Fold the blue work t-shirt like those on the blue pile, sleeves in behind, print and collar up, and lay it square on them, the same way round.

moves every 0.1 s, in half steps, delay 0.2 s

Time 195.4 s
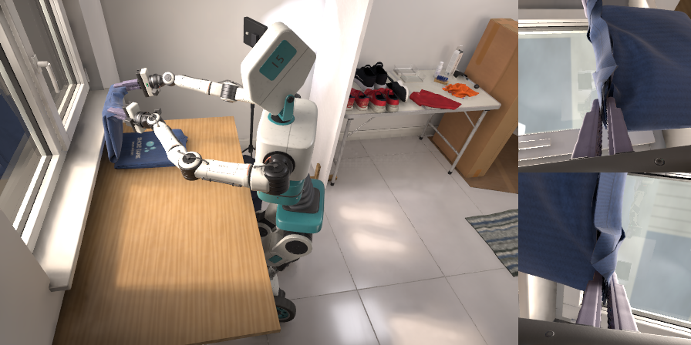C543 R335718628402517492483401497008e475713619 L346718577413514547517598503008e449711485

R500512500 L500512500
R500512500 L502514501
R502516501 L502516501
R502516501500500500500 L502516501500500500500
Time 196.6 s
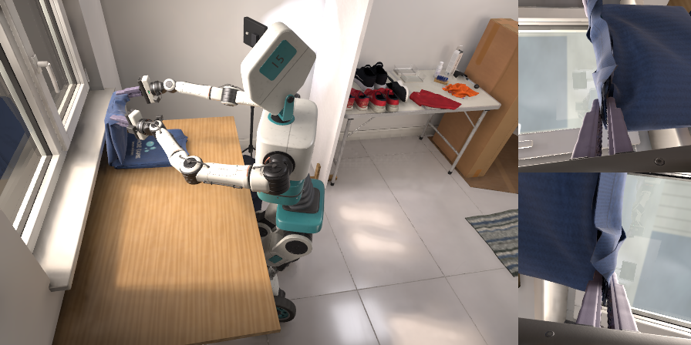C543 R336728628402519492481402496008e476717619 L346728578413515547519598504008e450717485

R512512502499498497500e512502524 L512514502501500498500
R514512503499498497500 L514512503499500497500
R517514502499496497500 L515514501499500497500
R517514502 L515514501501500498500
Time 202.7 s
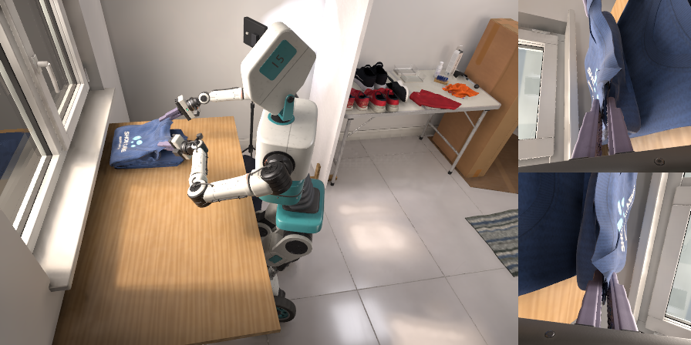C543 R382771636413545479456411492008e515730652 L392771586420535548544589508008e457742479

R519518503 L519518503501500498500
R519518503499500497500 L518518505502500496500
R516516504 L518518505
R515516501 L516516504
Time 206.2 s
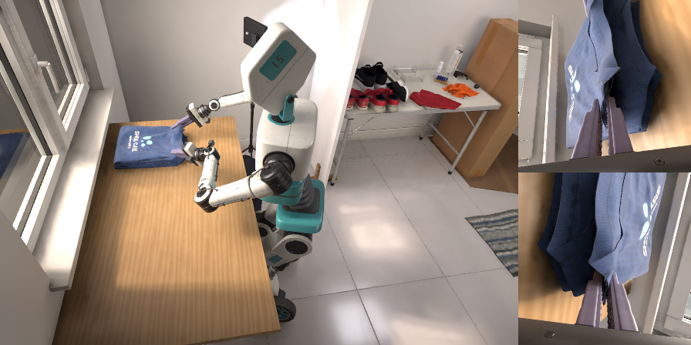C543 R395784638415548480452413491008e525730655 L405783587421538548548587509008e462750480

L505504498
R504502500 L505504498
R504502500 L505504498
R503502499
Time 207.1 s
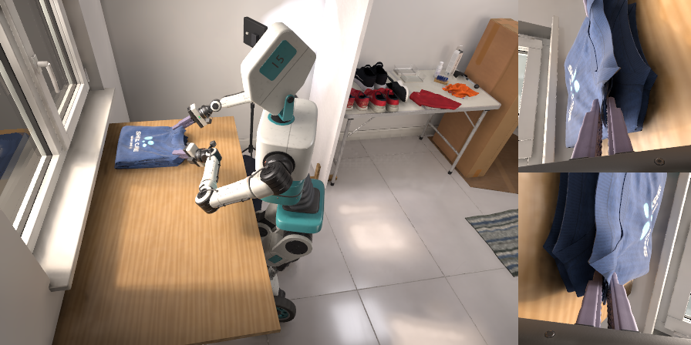C543 R396784638415548480452413492008e526730655 L407783587421538549548588509008e463750480

hold
R502496501 L500496500
L503506499
R502502501 L501504498
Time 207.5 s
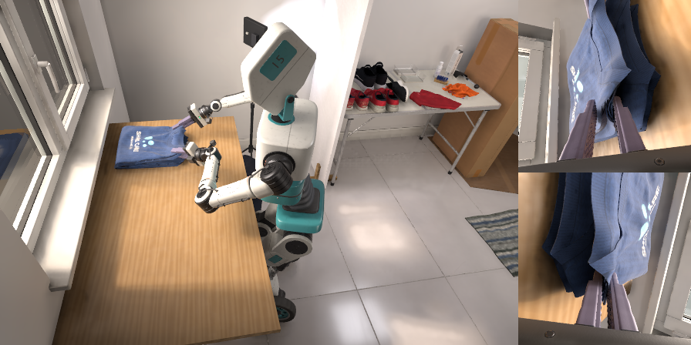C543 R396783638414548480453412492026e526730655 L407782587422538549547588508025e462750480

R502500501
R504498502 L502502496
hold
R502498501 L502500496
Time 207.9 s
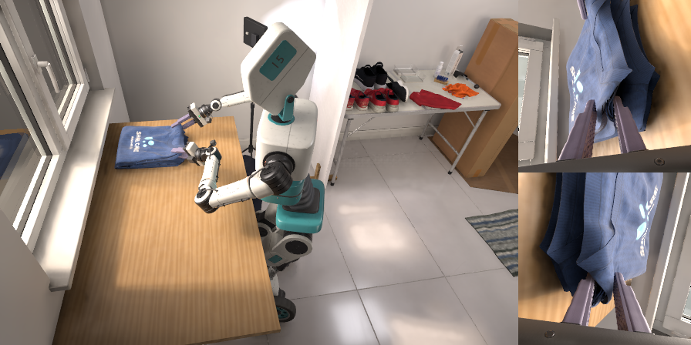C543 R397782638415548480452412492026e526729656 L407782587422538549548588508025e462750479

R504498502 L505502496
R504498502500498500500 L505502496
R506498501 L506502497
R508498502498498499500 L507502495
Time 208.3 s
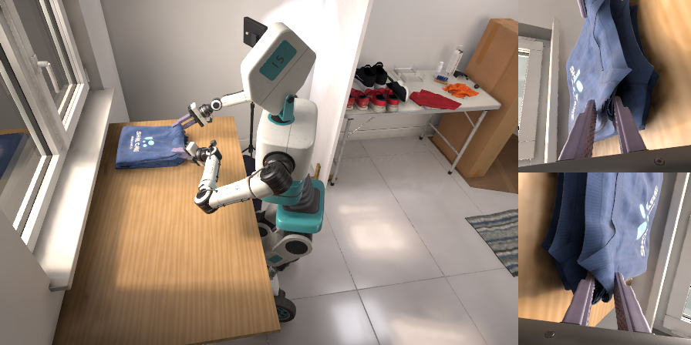C543 R397782638415548479452413491026e527729656 L407782587422538549548588508025e462750479

R510498503 L510502494
R510500503 L511502492e498498495
R512500502 L514502491e499498493
R514498503 L514502491e500502491
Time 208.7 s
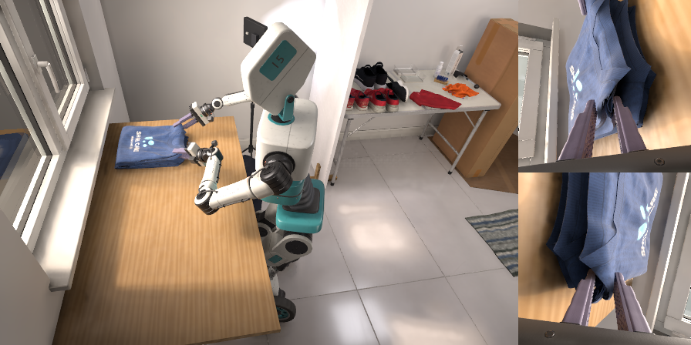C543 R399782639415549478452413491026e529729656 L409782586422538549548588508025e462750478

R516498504500498500500 L514502491e502504492
R516500504 L515502490e502504492
R516500504 L515502490e502504492
R516500504 L516502490e502506492
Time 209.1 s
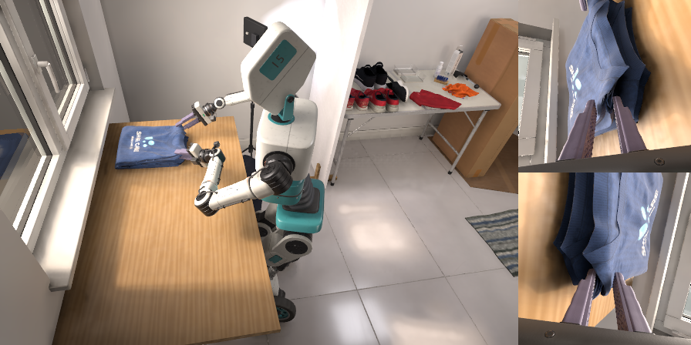C543 R403782640416549477452413491026e532728657 L412781584422538549548588508025e462750476

R516500504498498499500 L516502490e502504492
R517500502 L516502490e502504492
R518500505 L517502489e502504492
R516498504 L516502490e502504492
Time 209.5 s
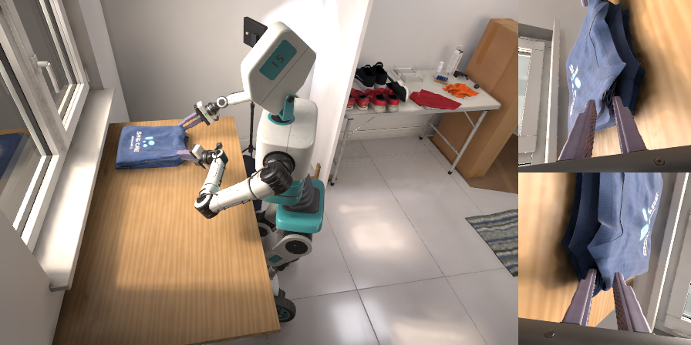C543 R407782640416549476452413491026e535727658 L415781582422538549547588508025e463751474

R516500504497498501500 L516502490e501504494
R516500504497496501500 L514496491e501502494
R518500505498496499500 L514498491e501502494
R516496504498496499500 L514498491
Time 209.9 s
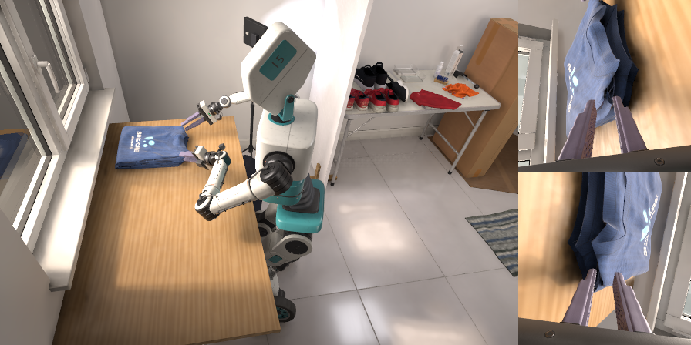C543 R410782641416548475452413492026e538726658 L419782580422539549548587508026e463752472

R517498502498494499500 L515498490
R518498505 L516496490
R518498505498496499500 L516498490
R519496503497496501500 L516498490
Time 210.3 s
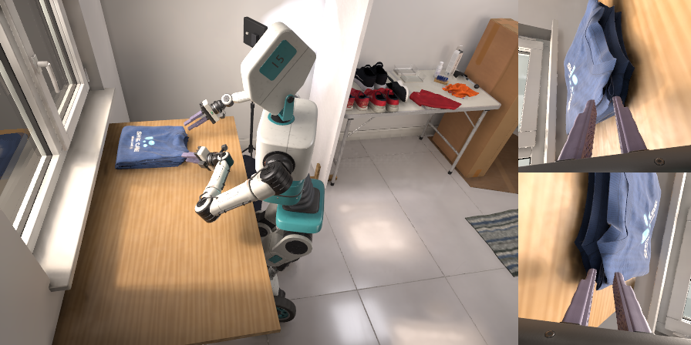C543 R414781642417548471452413491026e541726659 L422781578422539549548587508026e464753470

R520498504497496501500 L516498490
R520498504496496498500 L516496490
R520496506496496498500 L517496489
R520496506498496499500 L519496490
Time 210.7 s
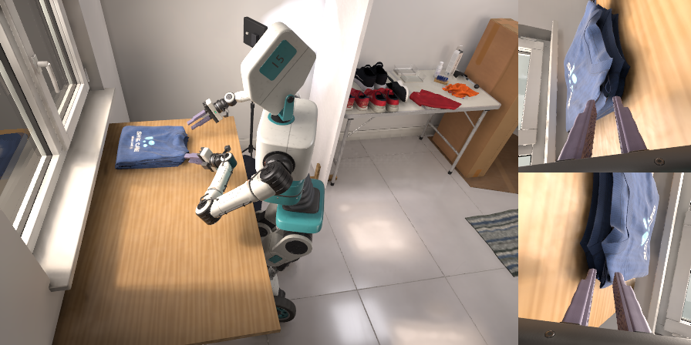C543 R419780643419548467452413492026e545725659 L426780575422539549548587508026e464754469

R520498506497496501500 L519498490
R520498504497496501500 L516498490
R512498504 L510498494
L504498497
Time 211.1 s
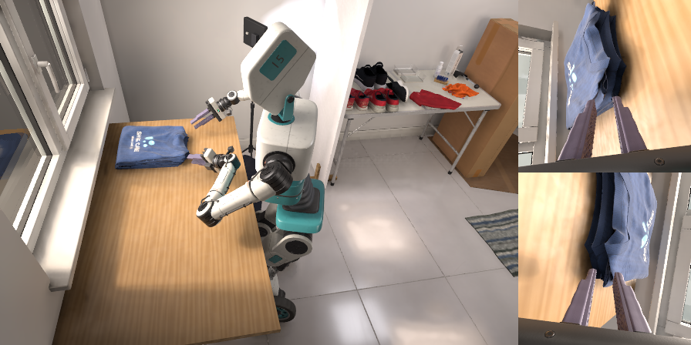C543 R423780644419547465452413492026e548723659 L430780573422539549548587508026e465755467

R500500500
hold
R500498500500500500503 L500498500500500500503
R500492500501498498500 L501492498500498500500
R503486499500498496505e502496501 L502484496501498498505
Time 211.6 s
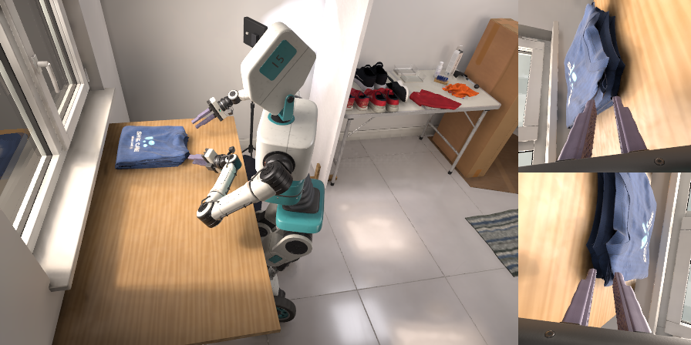C543 R423780644419547465452413492026e548723660 L430779573422539549548587508026e465755467

R504478500 L504478497
R504474500500500496509 L505472496499498497509e491488504
R503466499 L505468494e489486508
R503464499500500496504 L506464492499496497504e489488508
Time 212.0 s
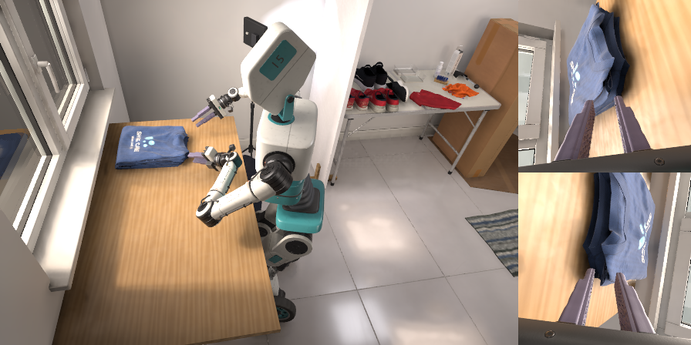C543 R424775644421550464450414491035e549720660 L431775572422540548549587508035e464754467

R503460499501498494500 L506460492500496496500
R504456497502498492505 L507456495500496496506
R504454497502498492500 L505454494498496495500
R504452497499500493504 L503452495498496495503
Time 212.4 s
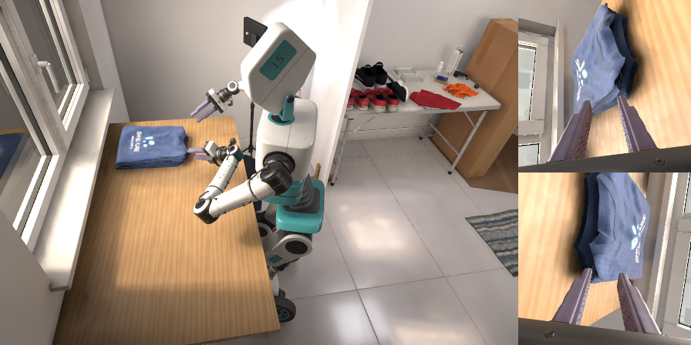C543 R425766644424554464446416490044e549714661 L432766570422542546551585509045e462752469

R503450499501500494500 L503452495498496495500
R502448496503500495504 L503452495498496495504
R501446494503502495500 L501450494497494494500
R498446495503502495503 L499450493497494494503
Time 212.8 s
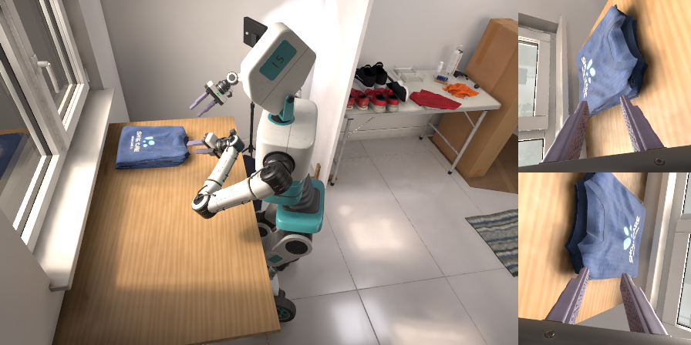C543 R425755643426558464442419489052e550710662 L433756569423546543555583510052e460748473

R498444495503502495500 L501450494497494494500
R499446493503502495503 L501452494497494494504
R499446493503502495500 L500452496498494495500
R497448492503502495504 L500454496498494495503
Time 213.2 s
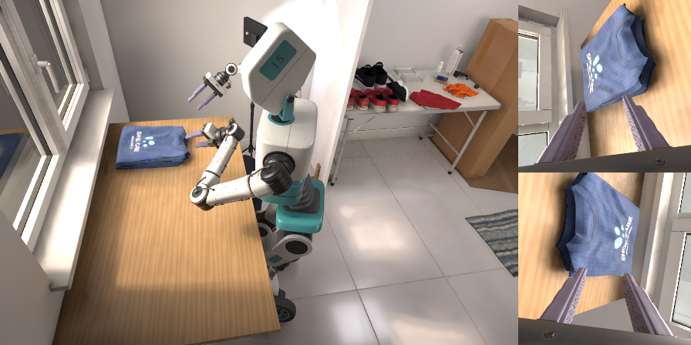C543 R425743642428561467438422488058e548710662 L433745568423551538559580510059e458743480

R497450492502504496500 L500454496497494494500e490466531
R497450492502502496503 L500456496496494495503
R497452492503502495500 L501460498497494496500
R497456492503502495500 L499464497498496495500e482446513
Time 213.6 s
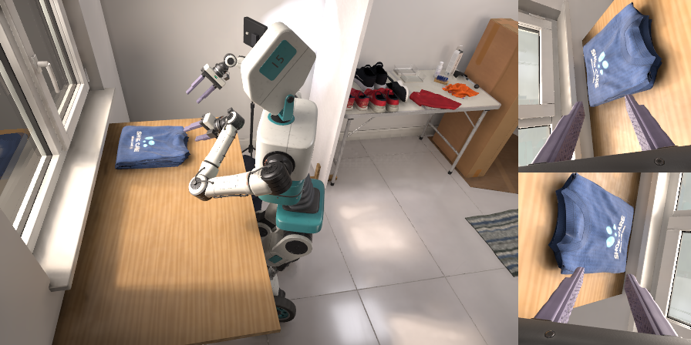C543 R425732641430565470436424488065e544712662 L434735567424555534562578511065e456737486

R497460492502502496500 L499464497498496495500e470422500
R497462492502502496504 L500468496497494496504e474420498
R497468494 L501472498497496496500e481432497
R497472494501500498500 L498476499497498496500e487446495
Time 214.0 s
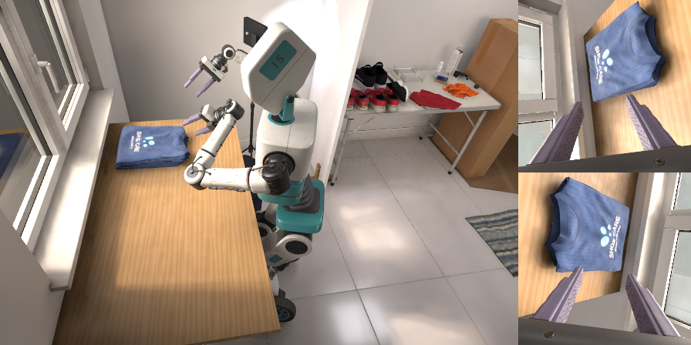C543 R424723639432568472433427488069e536713661 L434727566425558530564576512069e452723488

R497476494501500498500 L500480500499498497500e492460498
R496480495501502498500 L500484500499498497500e496474500
R499490497
L500498500
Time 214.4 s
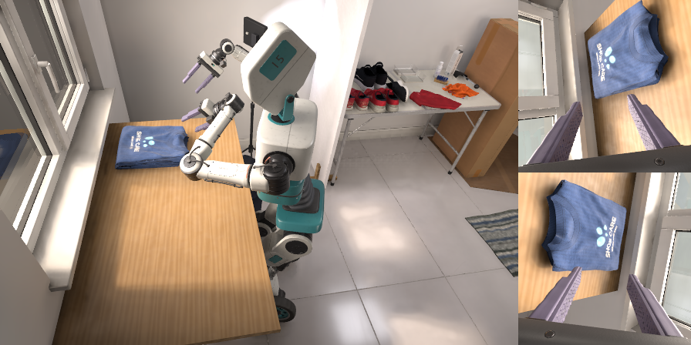C543 R424717638433569473432428488069e531714660 L434723566425560528565575512069e450713488

hold
hold
R504504502502500496500
R509508505502500492500
R515512506502500488500
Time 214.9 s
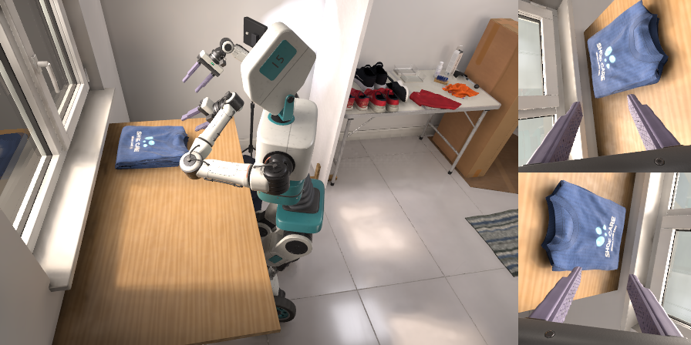C543 R424717638433569473431428488069e531713660 L434722566426561528565575512069e450713488

R517514507503500486500
R521516507505500482500
R525518509504500480500
R527518509503500477500
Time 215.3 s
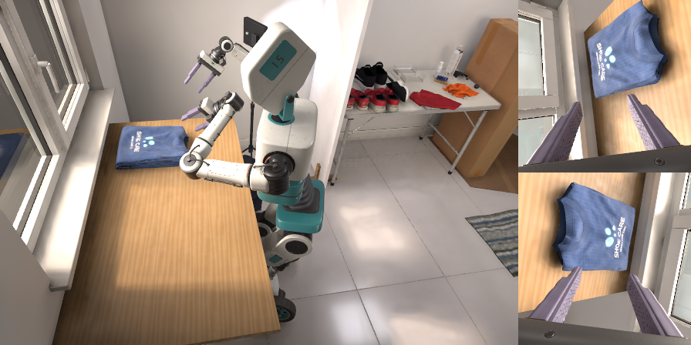C543 R427720639440576475425436487069e528713660 L434722566426561528565575512069e450713488

R528520510503498477500
R530522511506498476500
R531522514506500476500
R532522512504500475500
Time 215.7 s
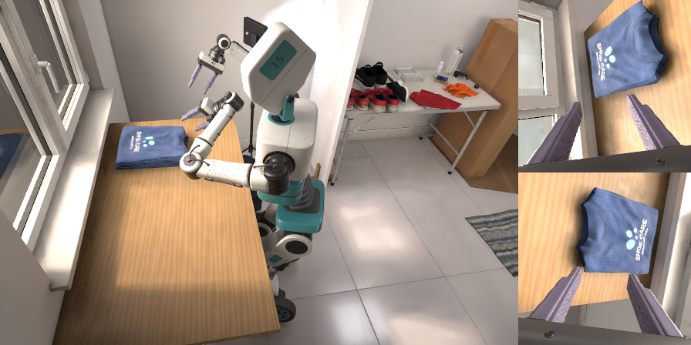C543 R433724641454585477415450484069e524712659 L433722566426561528565575512069e450713488

R532522512505500473500e486484497
R530520511507500474500e488478498
R530518511506500476500e494480499
R528518510505500478500e494482499
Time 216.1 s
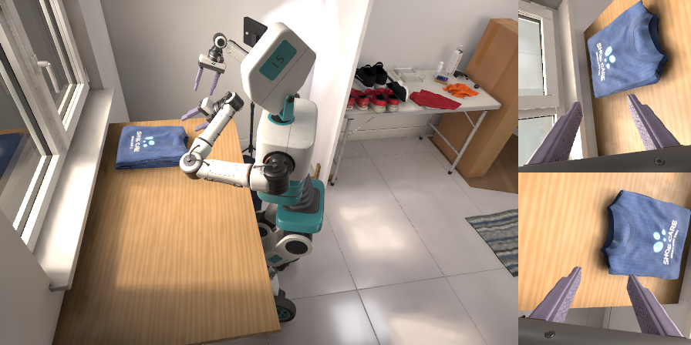C543 R440729644471594480407468483069e521709658 L434722566426561528565575512069e450713488

R527516509504500480500e496482500
R523514508503500481500e494486499
R520512508504500484500e494490499
R517510507502500488500e494494499
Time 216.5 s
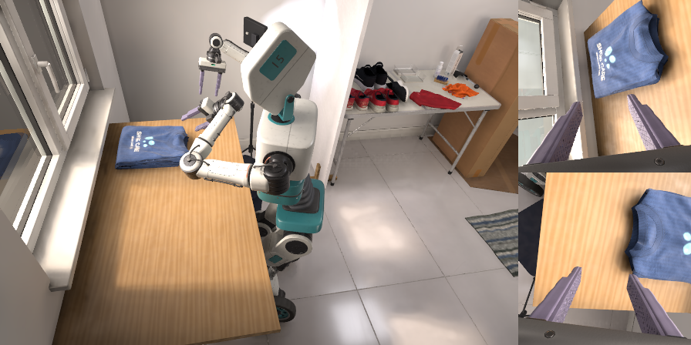C543 R446733646487598484403484482069e520705658 L434722566426561528565575512069e450713488

R512508504500500491500e497496501
R508504502501500494500e497496501
Re498498499
hold
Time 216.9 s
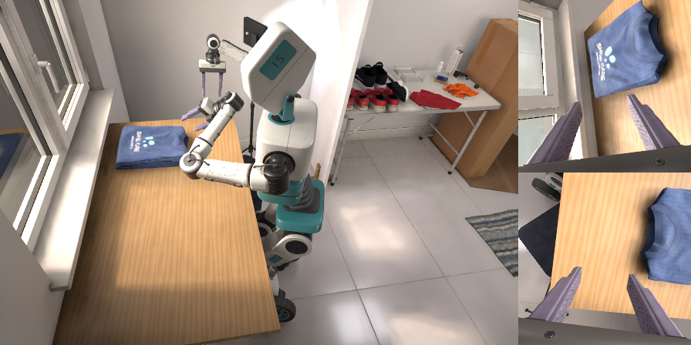C543 R450735647495599485402493482069e519704658 L434722566426561528565575512069e450713488

hold
hold
hold
hold
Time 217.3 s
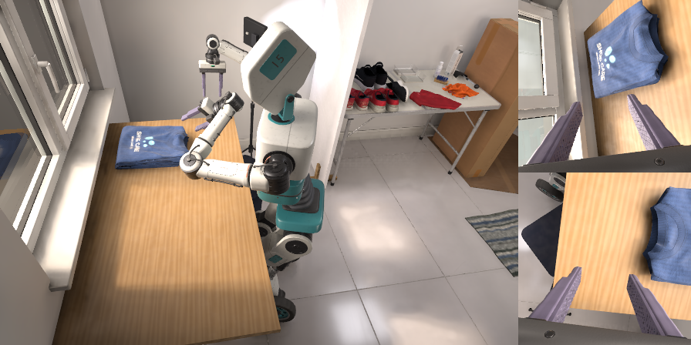C543 R450735647496599485402493482069e519704658 L434722566426561528565575512069e450713488

hold
hold
hold
hold
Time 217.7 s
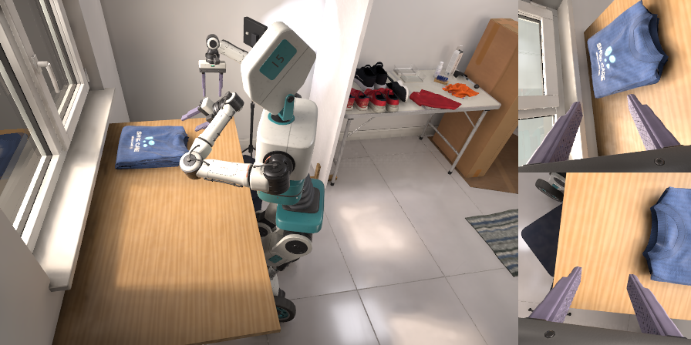C543 R450735647496599485402493482069e519704658 L434722566426561528565575512069e450713488

done
